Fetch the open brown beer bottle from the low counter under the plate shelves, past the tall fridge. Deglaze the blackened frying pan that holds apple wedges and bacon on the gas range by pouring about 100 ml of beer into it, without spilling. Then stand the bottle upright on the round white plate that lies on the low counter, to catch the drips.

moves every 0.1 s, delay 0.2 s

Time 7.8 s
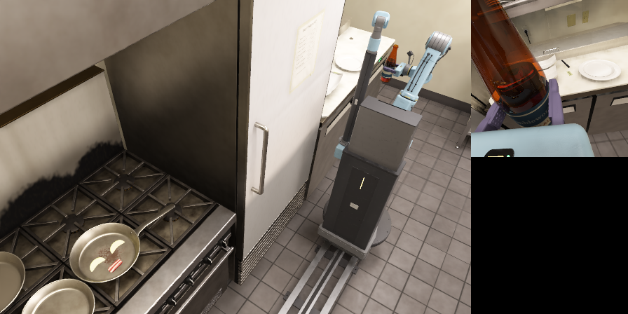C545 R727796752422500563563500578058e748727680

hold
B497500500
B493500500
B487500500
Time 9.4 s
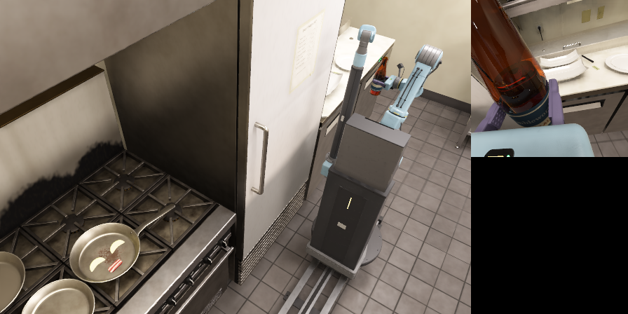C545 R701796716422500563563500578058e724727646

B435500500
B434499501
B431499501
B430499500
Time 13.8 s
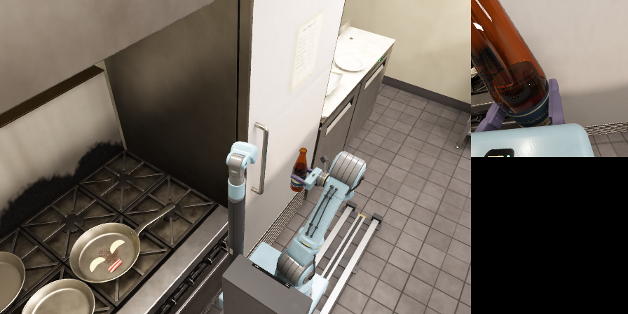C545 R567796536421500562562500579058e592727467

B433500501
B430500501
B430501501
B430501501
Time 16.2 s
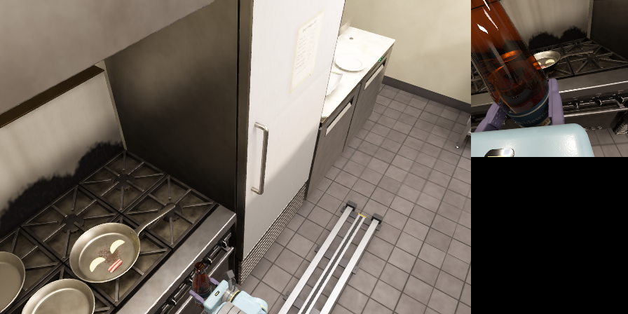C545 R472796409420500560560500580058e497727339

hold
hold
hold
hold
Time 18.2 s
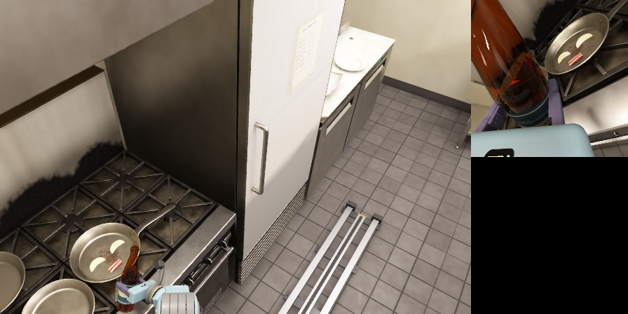C545 R408809416421519558557555561058e465728348

R447509508484501505500
R447509508485501505500
R445509508485501506500
R447509508485501506500
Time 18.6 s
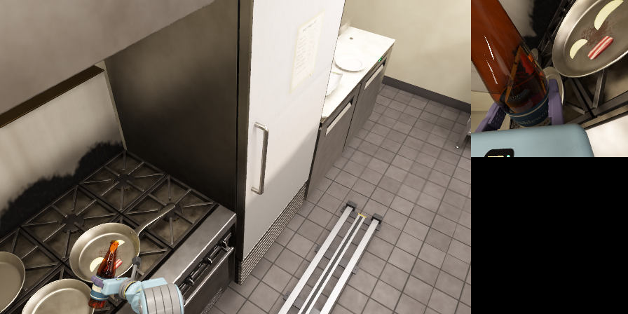C545 R384813420420526554553572545058e454732355

R449509507485501506500
R459508504485501506500
R470507501485501506500
R483506498487500506500e502512513
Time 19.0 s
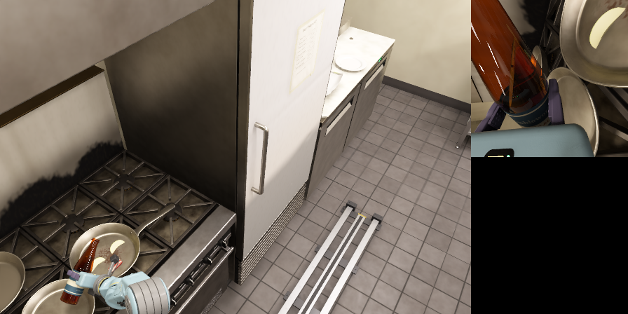C545 R361818423418531548547585525058e444739362

R491505496488500505500e508510512
R497504496488500505500
R498504495488500505500
R499504495489500505500
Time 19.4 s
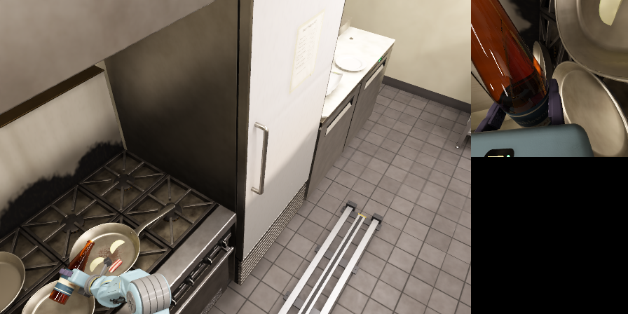C545 R354821422416534542540591508058e443744368

R499504495490500504500
R499503496493500503500
R499501498496500502500
hold
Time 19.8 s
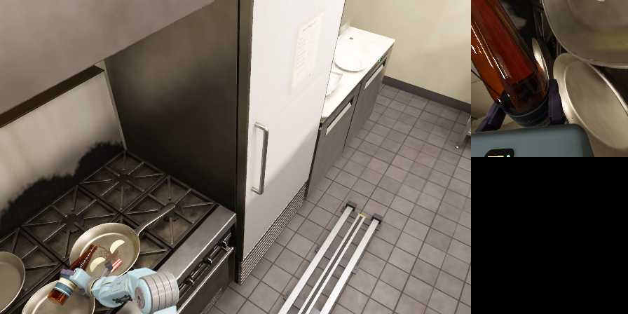C545 R354824420414534537534594493058e447747372

hold
R500499499
hold
hold
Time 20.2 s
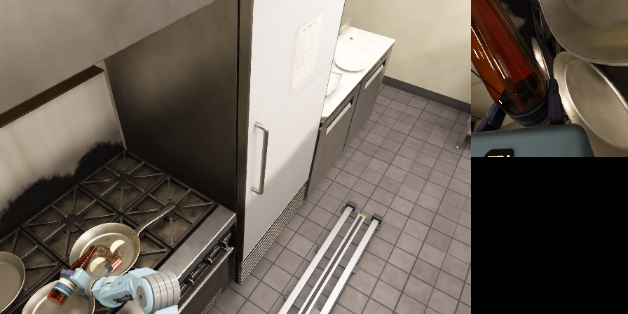C545 R353824420413534536533594491058e448748372

hold
hold
hold
hold
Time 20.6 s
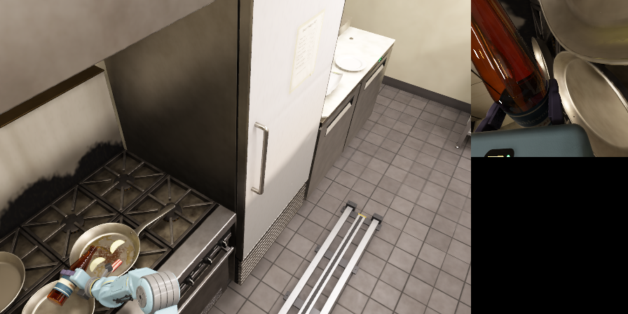C545 R353824420413534536533594491058e448748372

hold
hold
hold
hold
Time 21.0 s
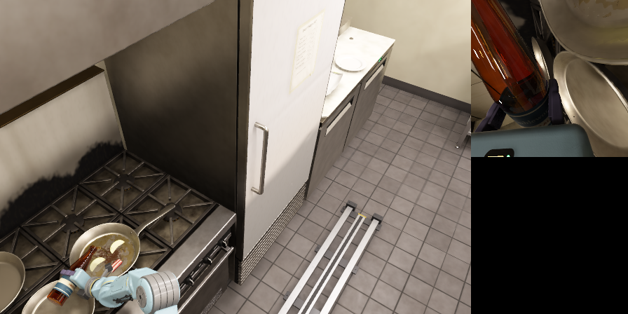C545 R353824420413534536533594491058e448748372

hold
hold
hold
hold
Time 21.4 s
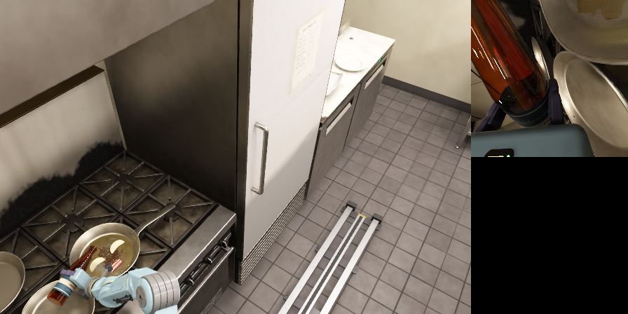C545 R353824420413534536533594491058e448748372

hold
hold
hold
hold
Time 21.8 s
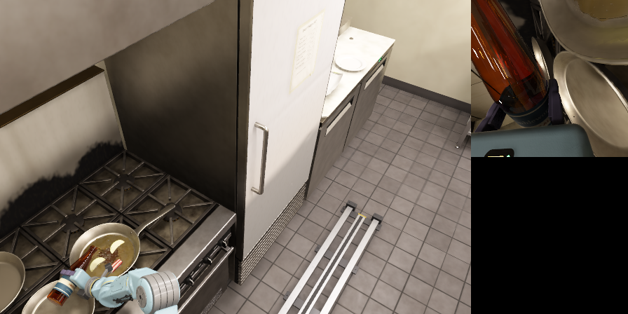C545 R353824420413534536533594491058e448748372

hold
hold
hold
hold
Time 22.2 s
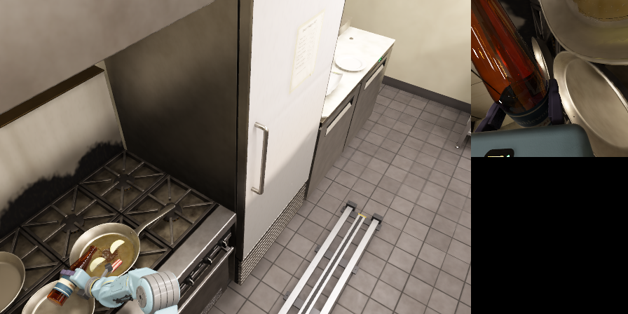C545 R353824420413534536533594491058e448748372

hold
hold
R501498501502500500500
R501496502505500499500
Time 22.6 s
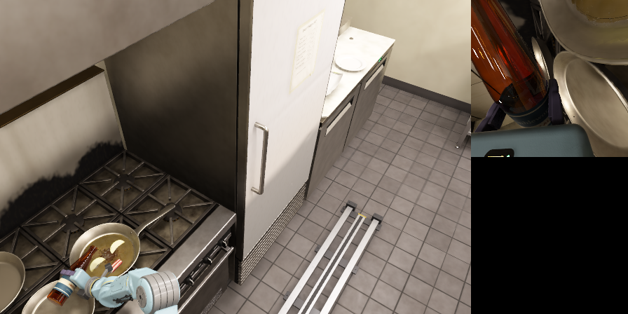C545 R353824420413534536533594491058e448748372

R502494504510500497500
R503492506514500495500
R505490507515500494500
R508490506516500494500
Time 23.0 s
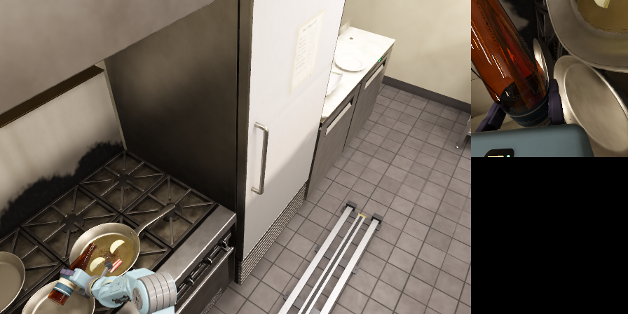C545 R354822421415533540537593501058e446746371

R520490503517500494500
R533489498517499494500
R546488495516499494500
R551489493514500495500
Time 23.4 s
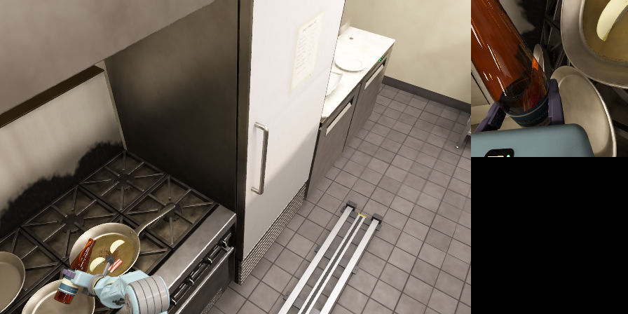C545 R360818423418530548546586524058e443741365

R553490492514500495500
R554490491514499495500
R554490491513499495500
R553490492513500495500
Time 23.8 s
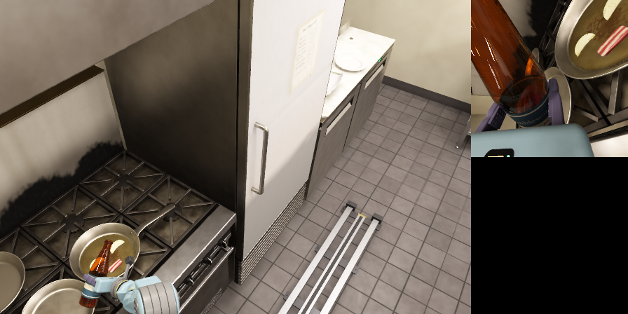C545 R383814420420526554553573543058e451733357

R553490491514499495500
R554490491514499495500
R554489491513499496500
R553489491513499496500
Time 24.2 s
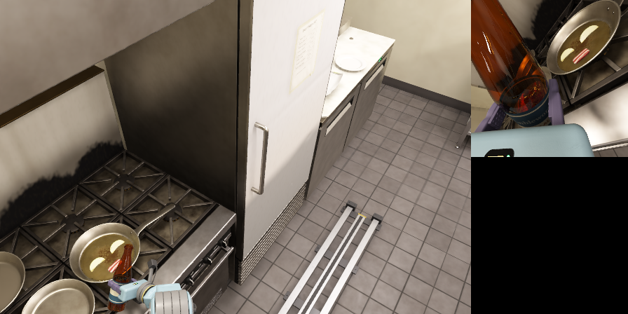C545 R407809416421520558558557558058e461728349

R553490491513500495500
R554490492514500495500
R553490491514499496500
R554490491514499495500
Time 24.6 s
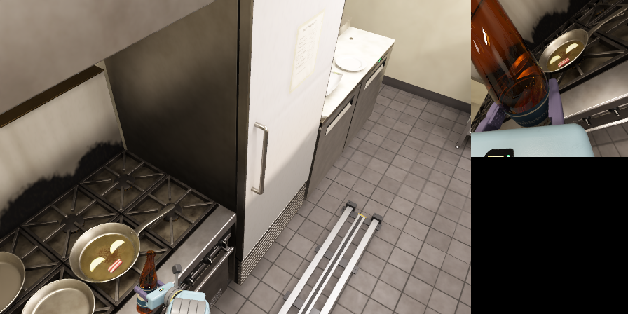C545 R430804412422514561561539569058e472725343

R553490491513499495500
R553490491513499496500
R551491492513499496500
R548491493513499496500
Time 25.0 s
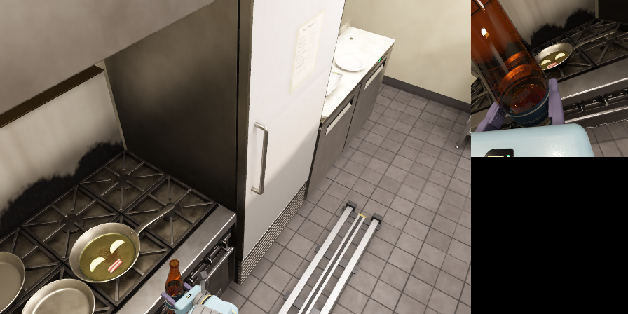C545 R454800407422507563563518576058e482725337

R536493494509500497500
R523496497505500498500
R510498499
R503499500501500500500
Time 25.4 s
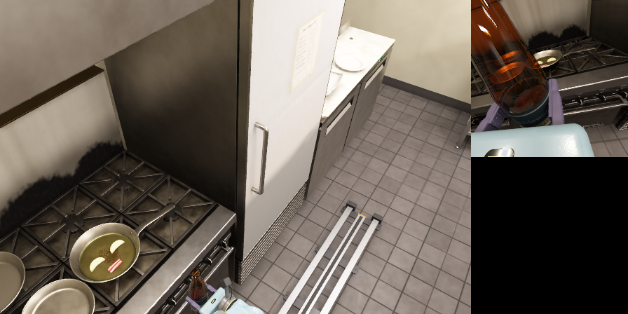C545 R472797404422501563563501578058e492727334

hold
hold
R500500500499500501500
hold
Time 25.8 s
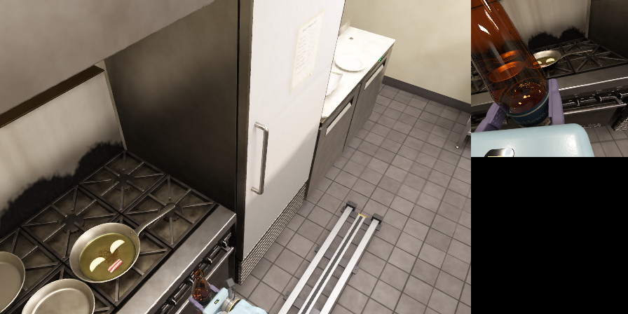C545 R473796404422500563563499578058e493727333

hold
hold
hold
hold
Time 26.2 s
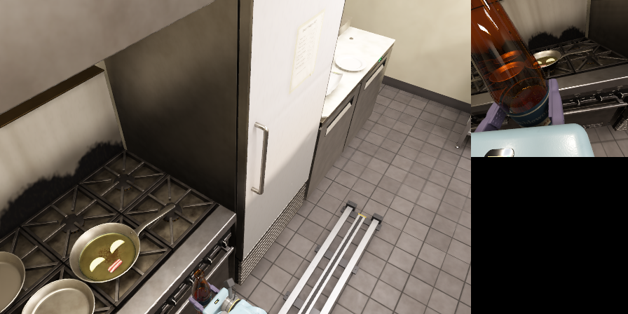C545 R473797404422500563563500578058e494727333

hold
hold
B502500500
B505500500
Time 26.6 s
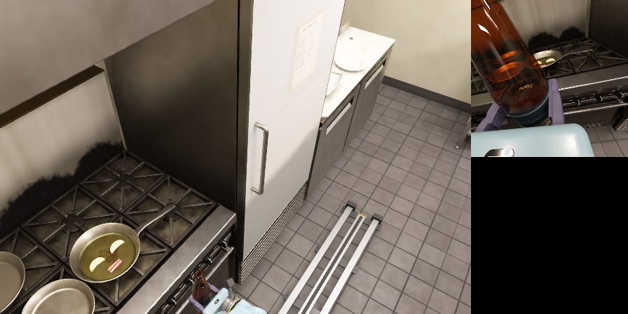C545 R473797404422500563563500578058e494727333

B510500500
B515500500
B521500500
B526499500
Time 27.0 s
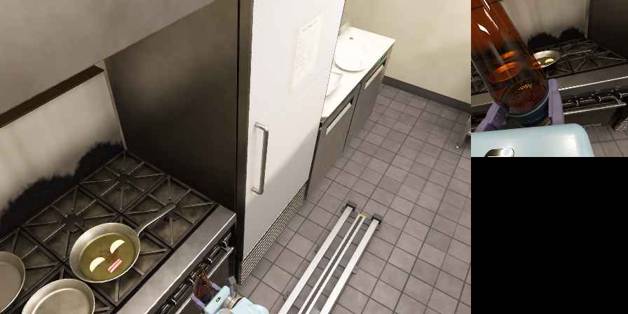C545 R475796407422500563563500578058e495727335

B530499500
B534500500
B538499500
R501499500 B543499499
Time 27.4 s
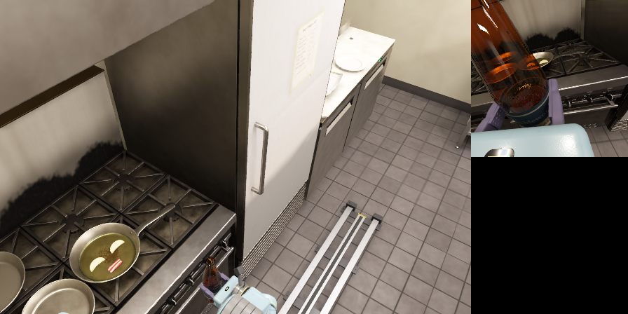C545 R482797416422500563563500578058e501727344

B546500499
B550499500
B554498500
B558499500
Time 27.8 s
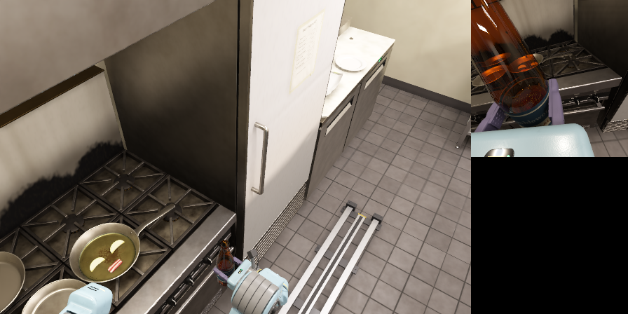C545 R494796432422500563563500578058e512727359

B560500500
B563499500
B565498499
B568499499
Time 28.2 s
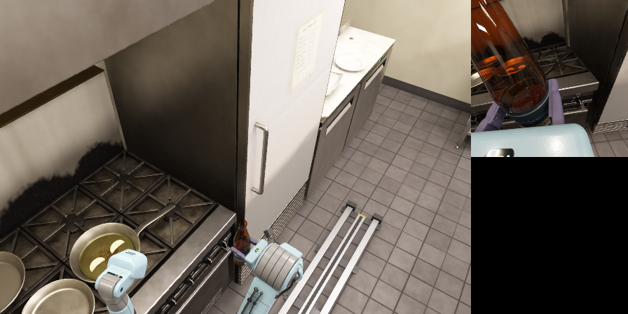C545 R509796453422500563563500578058e527727379

B568499500
B570498500
B571499500
B571499500
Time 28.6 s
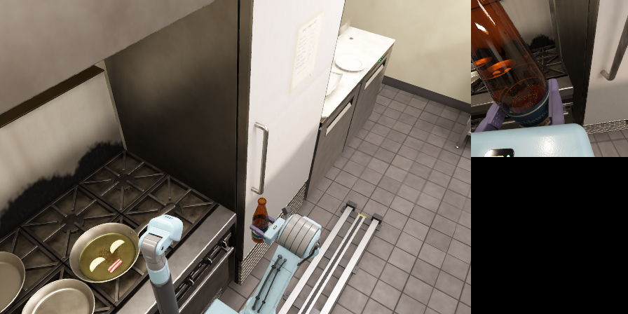C545 R527796477422500563563500578058e544727403

B571499499
B572499499
B570499500
B570499500
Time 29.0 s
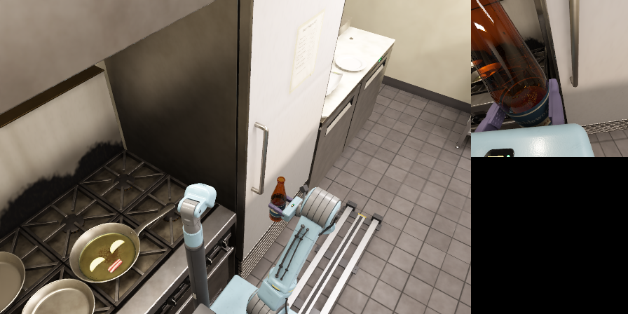C545 R546796503423500563563500577058e563727428

B569499500
B567499500
B565499499
B563499499
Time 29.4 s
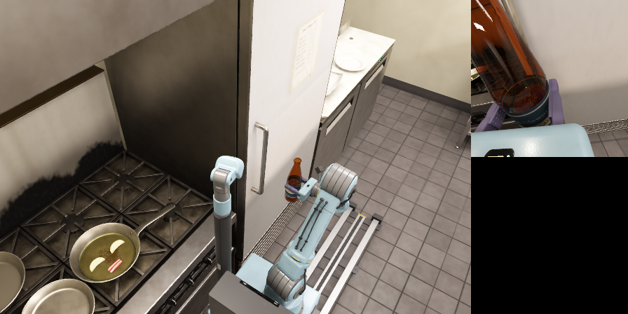C545 R564796527422500563563500578058e581727453

B561499500
B558499500
B553499500
B550500500
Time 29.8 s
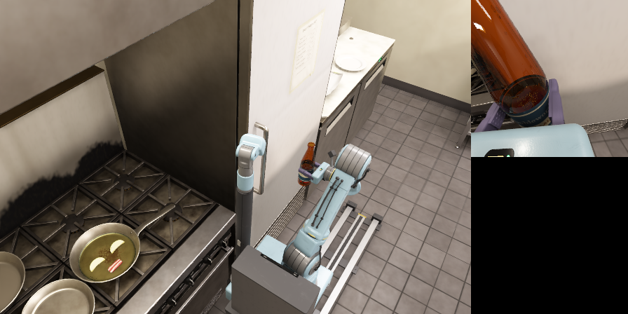C545 R580797550423500563563500577058e598727476

B547500500
B544499499
B539499499
B534500500
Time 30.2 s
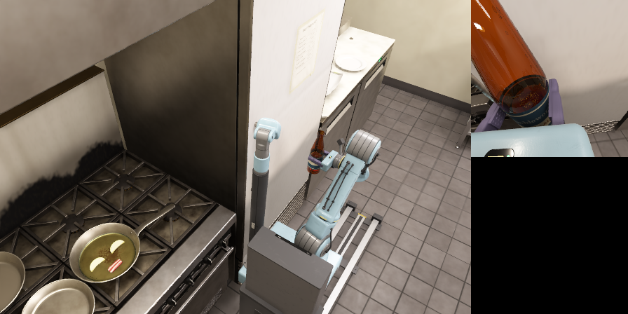C545 R593796567423500563563500577058e611727494

B529500500
B525499500
B521499500
B516500500
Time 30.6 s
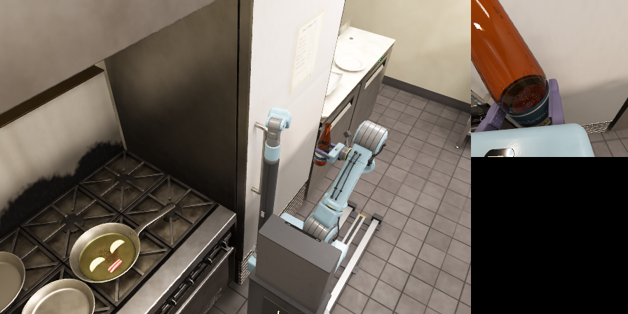C545 R602796579423500563563500577058e621727507

B510500500
B505500500
B503500500
B505500500
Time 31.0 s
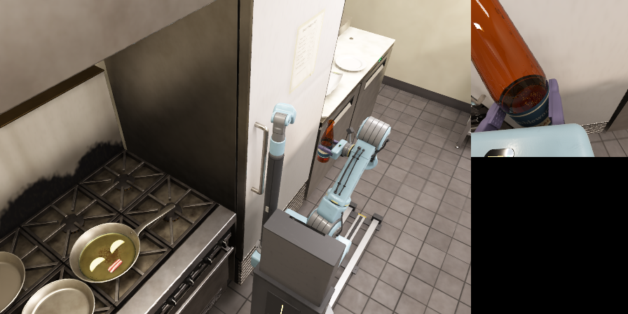C545 R606796584423500563563500577058e625727513

B509500500
B515500500
B520500500
B525499500
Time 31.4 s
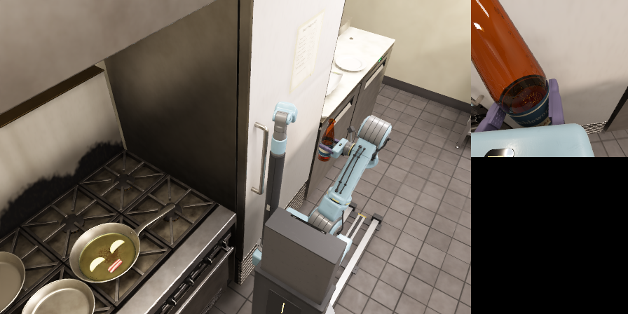C545 R607796586423500563563500577058e626727514

B530500500
B534500500
B538499500
B542500500
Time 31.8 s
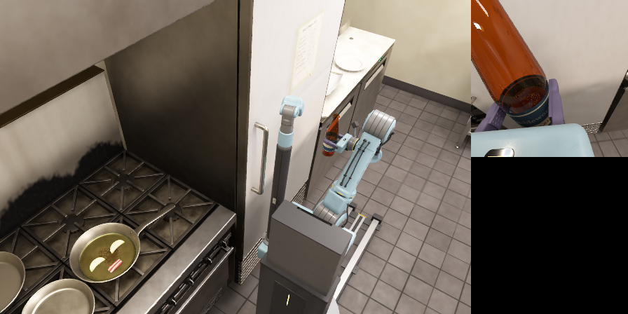C545 R614796596423500563563500577058e633727523

B547500500
B550499500
B553499500
B556499500
